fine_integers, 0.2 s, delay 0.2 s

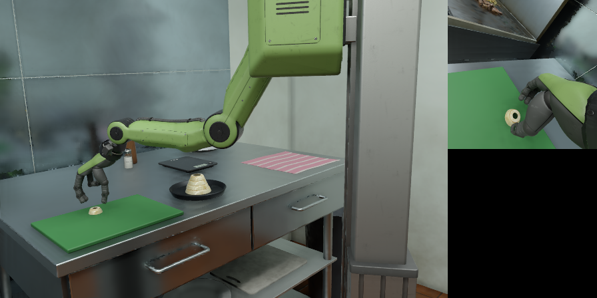R 625 -177 56, 0 0 -100, 100 -5 0, 50, tips 15 14 125, 24 79 125, 7 79 126, -10 40 66. Base. Camera 0 820 411, 23 -95 -20, -97 -22 -3
62540,-17702,5624,22778,21599,-7,5027,1510,1400,12471,2375,7914,12543,679,7940,12566,-979,4019,6565,0,0,0

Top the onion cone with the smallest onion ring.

62507,-17687,4019,22790,21592,-9,5024,1514,1331,12471,2373,7931,12545,676,7947,12564,-977,4018,6574,0,0,1
